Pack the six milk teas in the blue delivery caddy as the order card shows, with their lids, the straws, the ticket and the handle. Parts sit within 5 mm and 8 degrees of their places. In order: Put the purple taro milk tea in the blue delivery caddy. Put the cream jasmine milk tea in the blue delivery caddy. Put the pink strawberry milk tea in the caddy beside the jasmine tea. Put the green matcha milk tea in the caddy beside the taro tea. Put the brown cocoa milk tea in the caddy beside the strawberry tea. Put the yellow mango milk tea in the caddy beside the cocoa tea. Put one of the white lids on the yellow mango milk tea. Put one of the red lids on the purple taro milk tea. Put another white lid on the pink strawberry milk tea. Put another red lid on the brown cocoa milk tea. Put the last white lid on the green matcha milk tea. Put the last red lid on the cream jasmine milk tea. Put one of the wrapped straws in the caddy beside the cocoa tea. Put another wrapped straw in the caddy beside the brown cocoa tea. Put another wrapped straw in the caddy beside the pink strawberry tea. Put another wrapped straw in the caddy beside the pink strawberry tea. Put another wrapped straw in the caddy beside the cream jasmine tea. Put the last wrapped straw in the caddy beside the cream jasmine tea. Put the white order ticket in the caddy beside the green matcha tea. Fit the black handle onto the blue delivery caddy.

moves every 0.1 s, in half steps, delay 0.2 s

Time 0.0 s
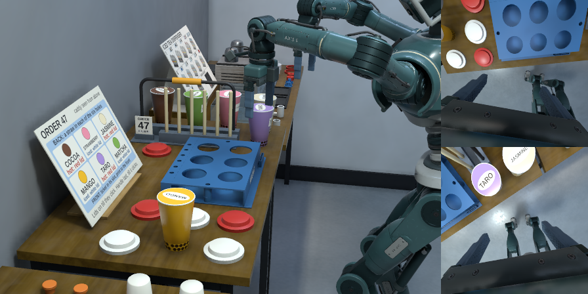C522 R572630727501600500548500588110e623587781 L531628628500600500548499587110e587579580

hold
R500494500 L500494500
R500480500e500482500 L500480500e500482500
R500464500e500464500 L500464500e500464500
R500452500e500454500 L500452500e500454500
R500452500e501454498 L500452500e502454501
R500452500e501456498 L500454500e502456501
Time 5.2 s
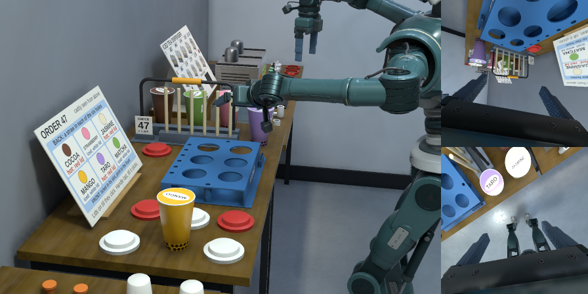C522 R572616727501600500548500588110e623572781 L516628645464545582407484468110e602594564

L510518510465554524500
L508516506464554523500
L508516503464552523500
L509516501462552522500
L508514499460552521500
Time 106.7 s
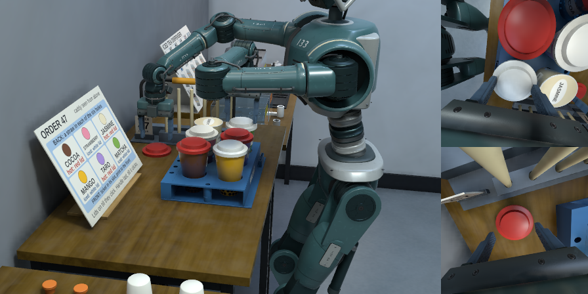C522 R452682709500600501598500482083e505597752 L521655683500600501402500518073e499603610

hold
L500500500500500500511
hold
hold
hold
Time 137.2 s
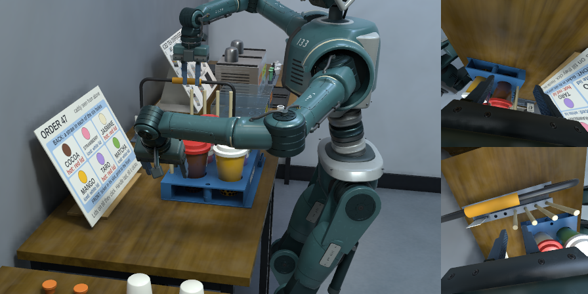C522 R479641727500600500598500483030e531577781 L471657594510582557402500518083e538611542

R502542501501500498497
R502540501501500498496
R500532500
R500518500500500500497
hold
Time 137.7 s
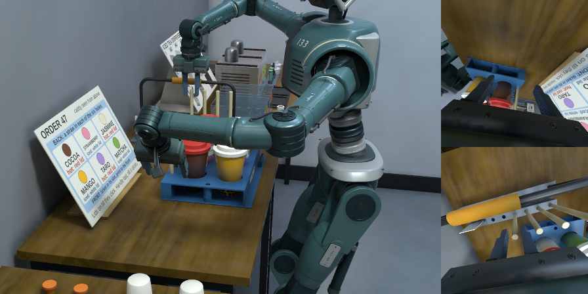C522 R480650727501600500599499483026e530579781 L471657594510582557402500518083e538611542

R500500500500500500497
hold
R500500500500500500497
hold
R502500501500500500497
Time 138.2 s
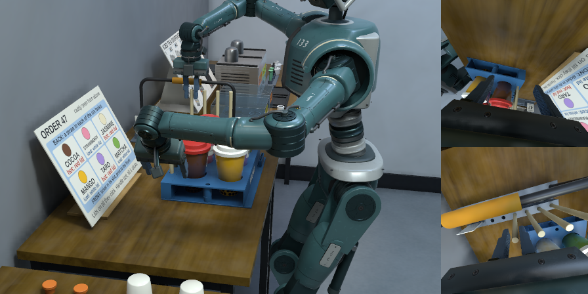C522 R480652727501600500599499483017e529580781 L471657594510582557402500518083e538611542

hold
R500500500500500500497
hold
R500500500500500500497
hold
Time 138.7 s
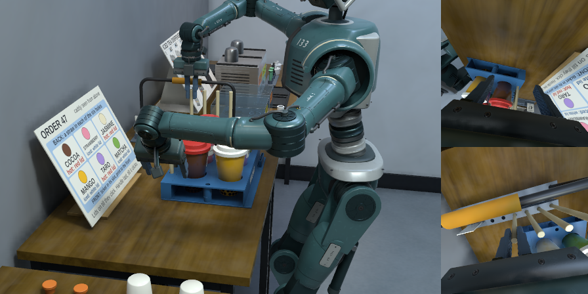C522 R480652728501600500599499483012e529580781 L471657594510582557402500518083e538611542

hold
R500488500
R500468500
R498448499
R499434494
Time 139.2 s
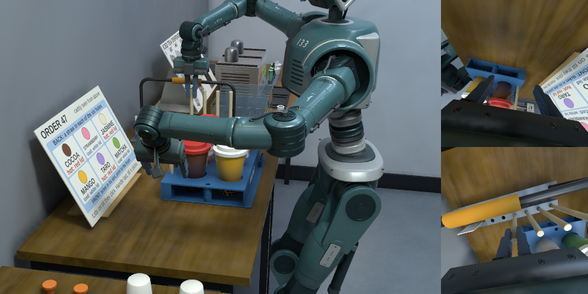C522 R480651728501600500599499483011e530580781 L471657594510582557402500518083e538611542

R498440469e491468481
R491460430e465466456
R488482400500500500500e448472435
R486494389e442480426
R487496387e444484420
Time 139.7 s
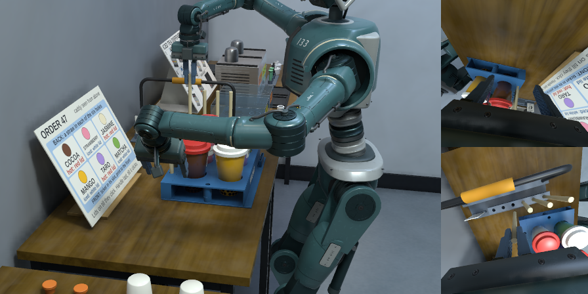C522 R479637718501600500599499483011e528573776 L471657594510582557402500518083e538611542

R489498391e449488417
R489498389e454492413
R487500387e458496408
R488500390e463500407
R489500391e470502405
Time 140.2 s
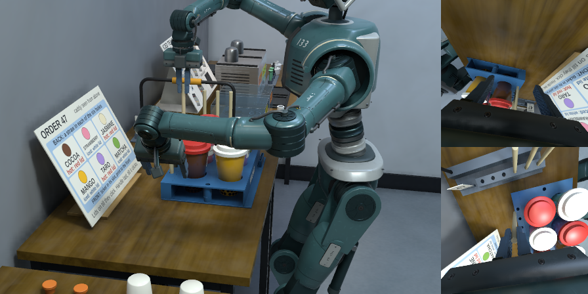C522 R475637691501600501598499483011e513569754 L471657594510582557402500518083e538611542

R492500405497500500500e479504416
R494500427
R494500457
R498500482
hold
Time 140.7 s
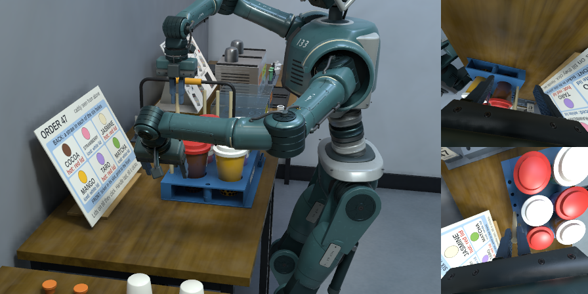C522 R473637664501600500598499483011e506570731 L471658594510582557402500518083e538611542

hold
R499500502
hold
hold
R506502492
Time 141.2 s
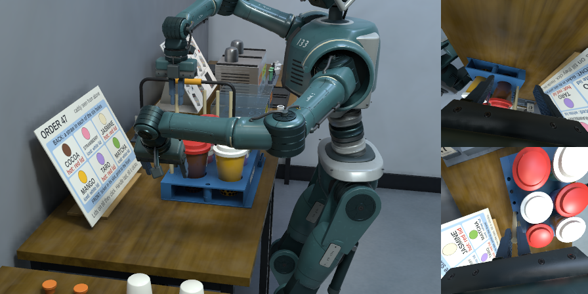C522 R472637663500600500598500483011e505570729 L471657594510582557402500518083e538611542

R510504485
R508510489
R502514497
R500516500
R500516500
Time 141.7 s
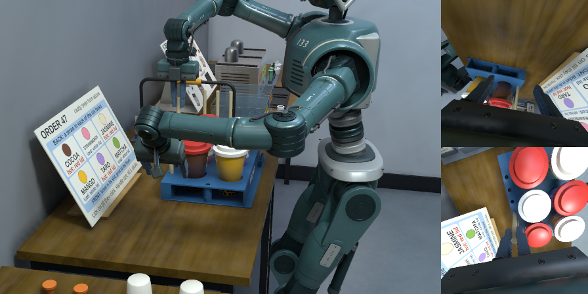C522 R474638661500600500598500483011e505570728 L471657594510582557402500518083e538611542

R500518500
R500518500
R500512500
hold
hold
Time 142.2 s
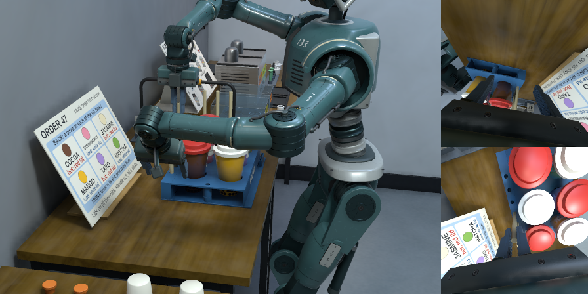C522 R474642661500600500598499483011e504572728 L471657594510582557402500518083e538611542

hold
R498518499
R500538497501500498500
R500548497
R498546499502500501515
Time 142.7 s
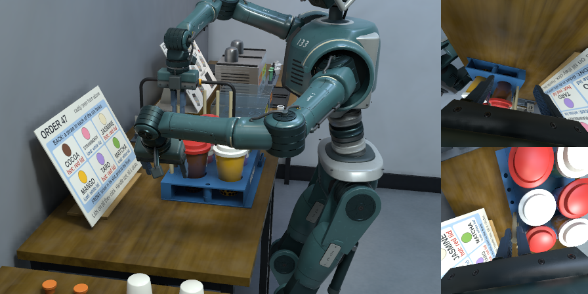C522 R474645660501600500598499483011e504573728 L471657594510582557402500518083e538611542

R500528500
hold
hold
R500496500
R500478500
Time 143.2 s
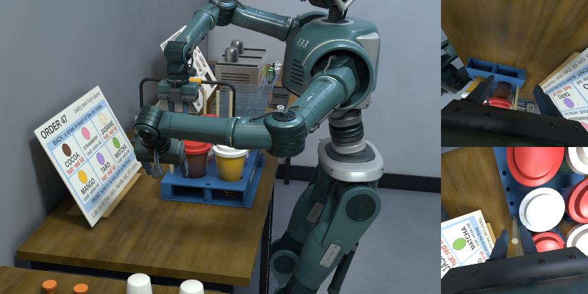C522 R474653660500600501599500483026e503578726 L471657594510582557402500518083e538611542

R502456504500500500504
R505440523
R511440550
R517458579e524466576
R522480600
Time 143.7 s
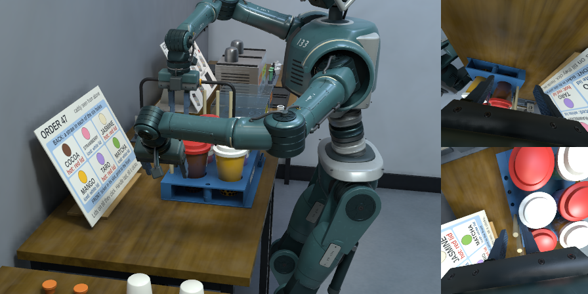C522 R475643663500600501598500483030e504574729 L471657594510582557402500518083e538611542

R525492609
R526494612
R525492609
R525492609e556500594
R525492609e562504589
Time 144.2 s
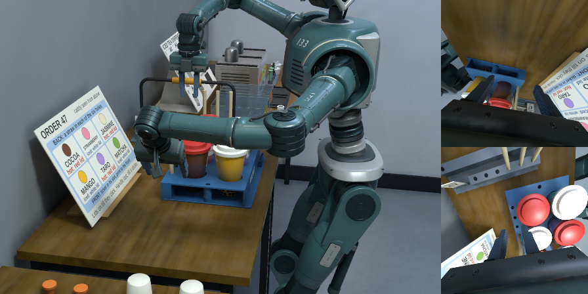C522 R480638687500600500598500483030e513569753 L471657594510582557402500518083e538611542

R526494607e565512584
R525494609e570518580
R524496604
R516514570
R509532536
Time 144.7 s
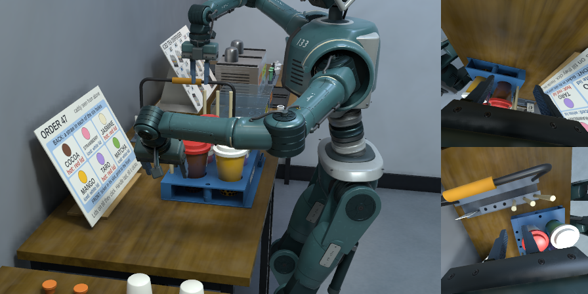C522 R488636719501600500599499483030e530571777 L471657594510582557402500518083e538611542

R502526511
hold
hold
hold
R499500502
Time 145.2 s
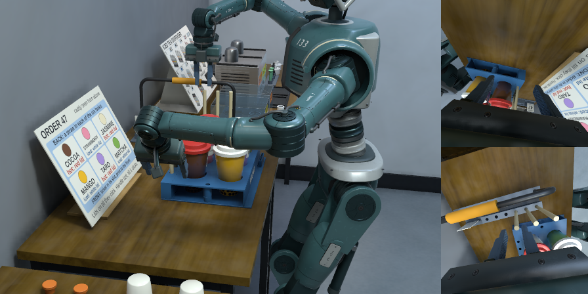C522 R490641726501600500599499483030e536576784 L471657594510582557402500518083e538611542

hold
R500502500
R504510498
R506524495
R505536496499500502500
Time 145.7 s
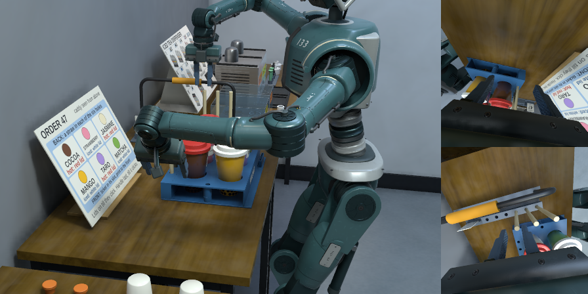C522 R490641726501600500599499483030e536576784 L471657594510582557402500518083e538611542

R503542500499500502497
R500538500
R500530500
R500518500500500500497
hold
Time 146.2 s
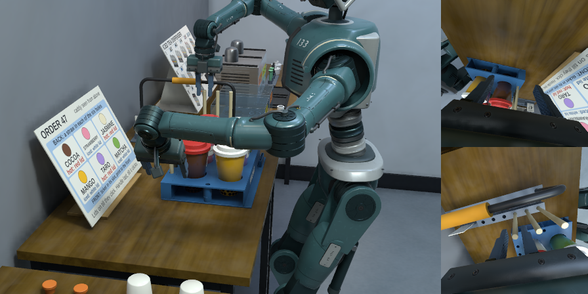C522 R491650726500600500599500483027e535579785 L471657594510582557402500518083e538611542

R500500500500500500497
hold
R500498500500500500497
hold
R500500500500500500497
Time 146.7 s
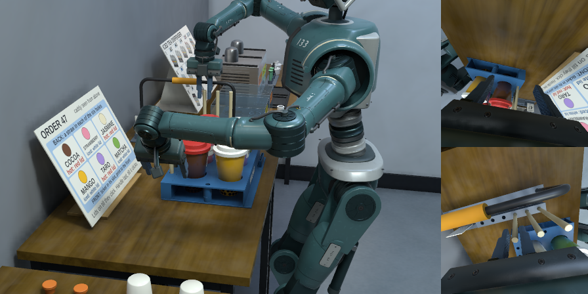C522 R491652726500600500599500483021e535580785 L471657594510582557402500518083e538611542

hold
R500500500500500500497
hold
R500500500500500500497
hold
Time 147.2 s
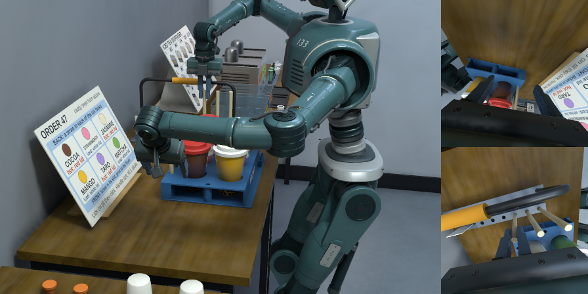C522 R491652726500600500599500483012e535580785 L471657594510582557402500518083e538611542

hold
R500496500500500500496
R500478500500500500508
R498458499e507478497
R496440495
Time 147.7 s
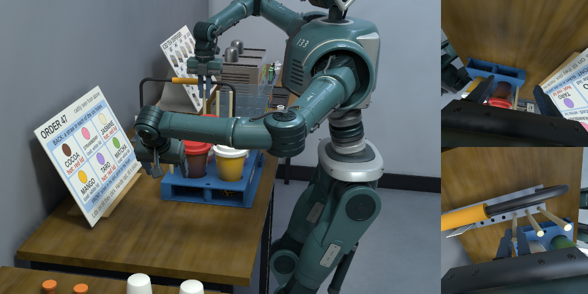C522 R491651726501600500599499483011e535580785 L471657594510582557402500518083e538611542

R491432486
R470452456
R449478424
R444494403
R453498395e430480413
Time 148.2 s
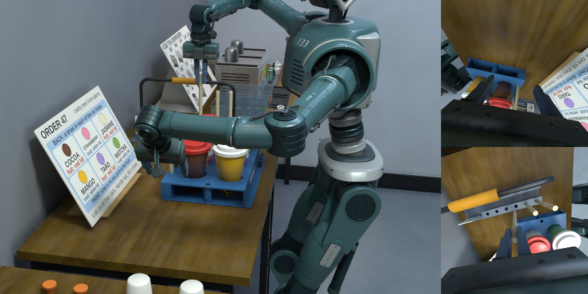C522 R486637720500600500598500483011e533573781 L471657594510582557402500518083e538611542

R464498393e439482410
R473498390e447490410
R482500388e454494410
R487500392e461498410
R491500413e472502426
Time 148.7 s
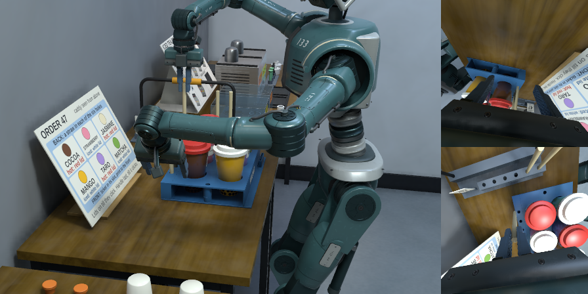C522 R476636691501600501598499483011e514569757 L471657594510582557402500518083e538611542

R496500438e484502447
R498500469497500500500e493500475
hold
R500500500
hold
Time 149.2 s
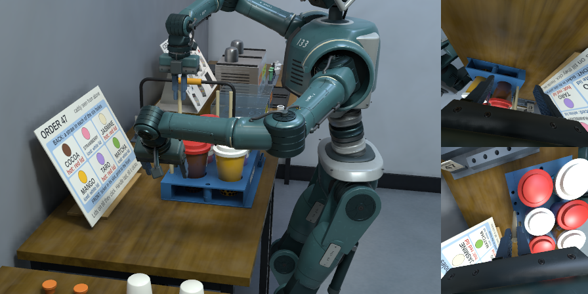C522 R474637674500600500598500483011e508569740 L471657594510582557402500518083e538611542

hold
R508502489
R515504479
R512508479
R503510492
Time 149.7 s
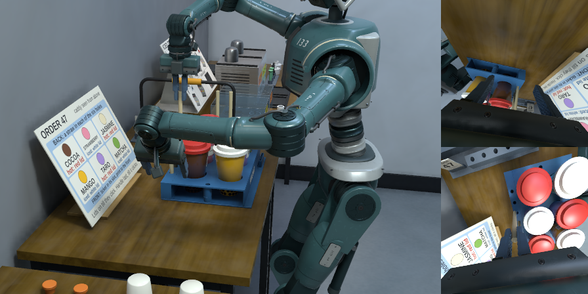C522 R474637673500600500598500483011e508569740 L471657594510582557402500518083e538611542

R500512500
R499514502
R500516500
R500516500
R500512500
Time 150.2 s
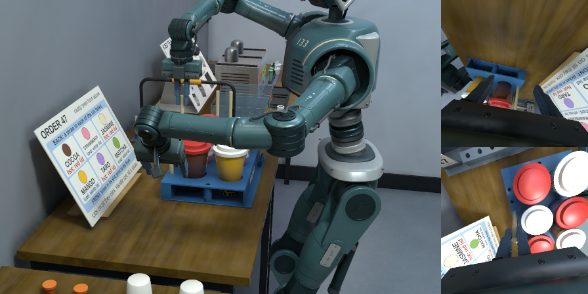C522 R476640671500600500598500483011e507570738 L471657594510582557402500518083e538611542

hold
hold
hold
R500518500
R500538500
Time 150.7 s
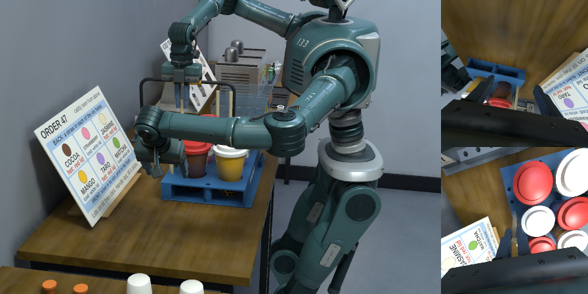C522 R476642671500600500598500483011e506571738 L471657594510582557402500518083e538611542

R500548500
R500544500500500500515
R500528500
hold
hold
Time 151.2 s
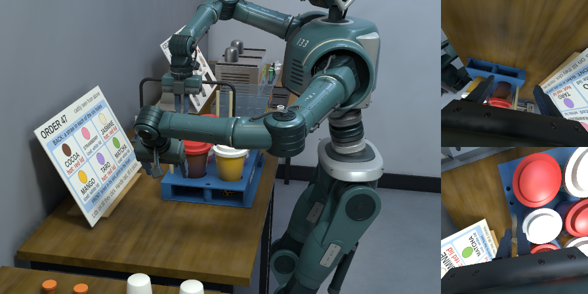C522 R476651671501600500598499483011e505575737 L471657594510582557402500518083e538611542

hold
hold
R500496500
R500482500
R500462503500500500504
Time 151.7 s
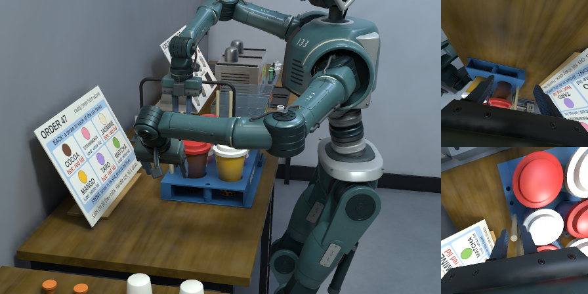C522 R476652671500600500598500483026e505576737 L471657594510582557402500518083e538611542

R507444515
R517438532e523462536
R528454560e531468559
R539478582e538482581
R544492593e543492590
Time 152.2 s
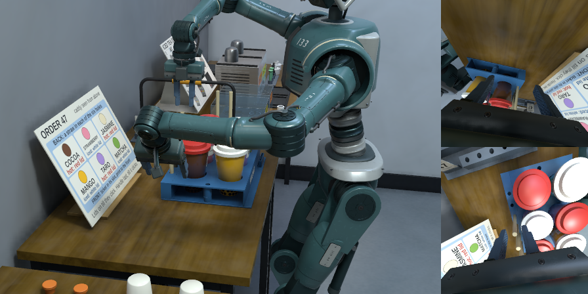C522 R478640676500600500598500483030e508570741 L471657594510582557402500518083e538611542

R544494593e549494589
R545494591
R545494591
R543492590
R543492590
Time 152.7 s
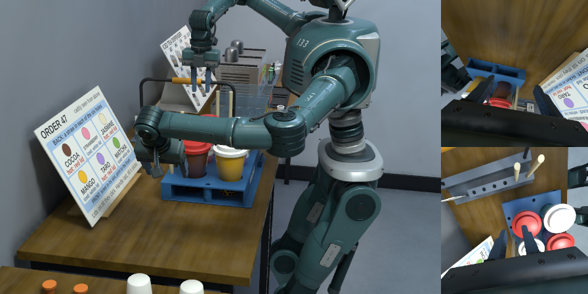C522 R490637700500600499598500483030e520567765 L471657594510582557402500518083e538611542

R543496590
R541502584e573526562
R528516557
R513528527
R501524508
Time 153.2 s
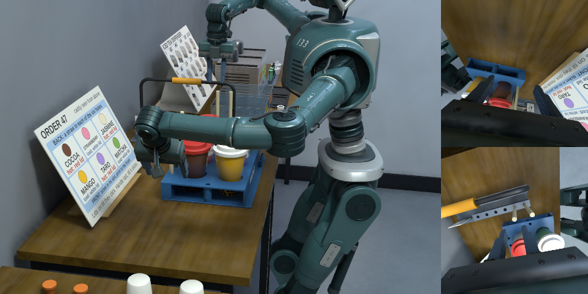C522 R501636722500600499598499483030e539574785 L471657594510582557402500518083e538611542

R499510502
hold
hold
R500512500
R497528500502500501500
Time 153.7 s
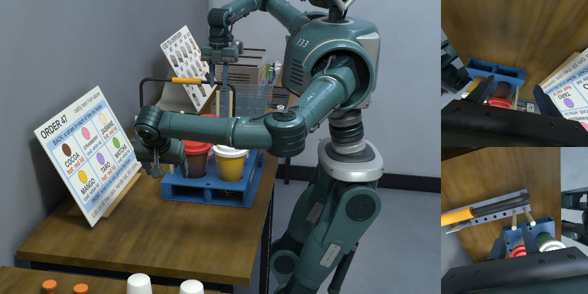C522 R502640724501600499599499483030e542576788 L471657594510582557402500518083e538611542

R497540500
R498544499500500500497
R498542499500500500496
R498534499500500500497
R500520500
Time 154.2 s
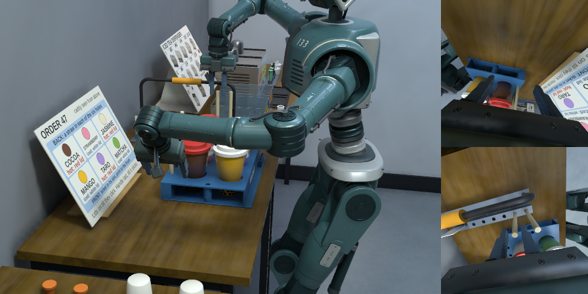C522 R502648724501600500598499483027e540579788 L471657594510582557402500518083e538611542

R500506500500500500497
hold
R500500500500500500497
hold
R500500500500500500497
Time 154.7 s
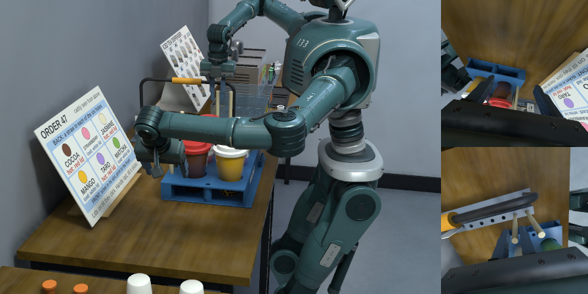C522 R502653724501600500598499483018e539580787 L471657594510582557402500518083e538611542

hold
R500500500500500500497
hold
R500500500500500500497
hold
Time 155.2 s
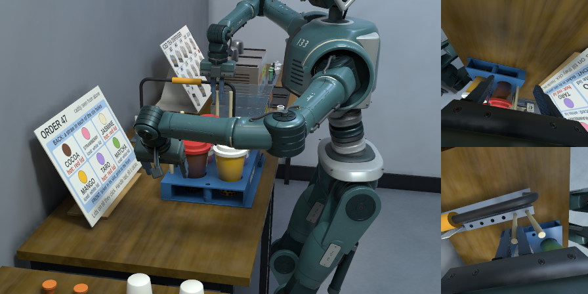C522 R502653724501600500598499483012e539580787 L471657594510582557402500518083e538611542

R500496500
R500480500502500501496
R500460500502500501508e507480497
R498444499e510474497
R492438494
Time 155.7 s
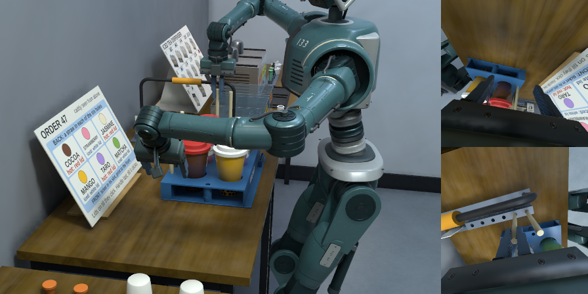C522 R502650724501600500598499483011e539580787 L471657594510582557402500518083e538611542

R466450476
R437468455
R421486438498500499500
R421492428
R435496419e432480419
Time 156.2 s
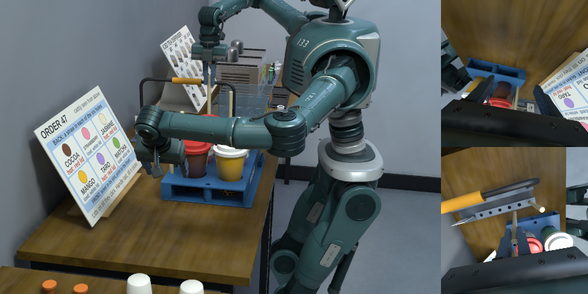C522 R493638718501600501598500483011e534573782 L471657594510582557402500518083e538611542

R447496410
R460498405
R473500404
R486500421
R495500442
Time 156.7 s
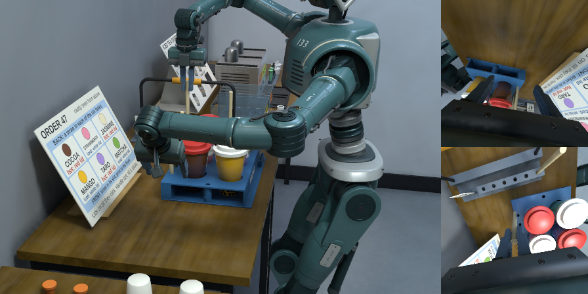C522 R477637695501600501598499483011e517569760 L471657594510582557402500518083e538611542

R498500472
hold
hold
hold
R500500500
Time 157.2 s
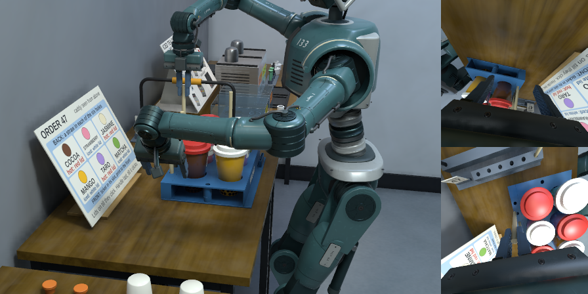C522 R476637685500600500598500482011e511569750 L471657594510582557402500518083e538611542

hold
hold
R508502489
R515504479
R512508484
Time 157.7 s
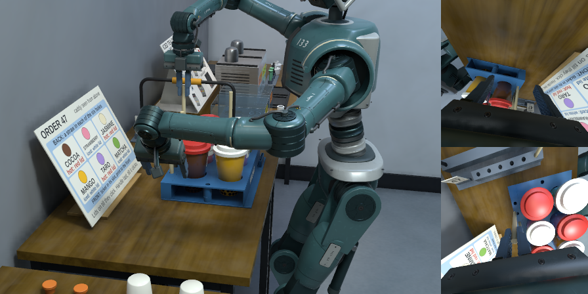C522 R476637685500600500598500482011e511569750 L471657594510582557402500518083e538611542

R502512494
R500516500
R500518500
R500520500e497504498
R500518500e498500496
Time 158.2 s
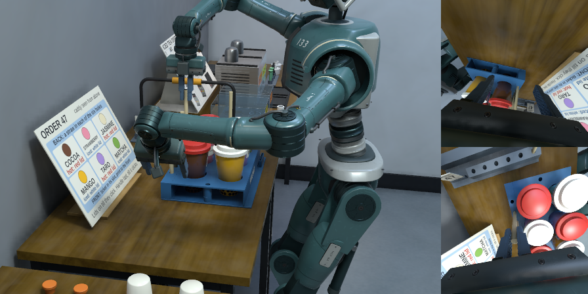C522 R478639682500600500598500483011e510569748 L471657594510582557402500518083e538611542

R500510500
hold
hold
R500520500
R498538499
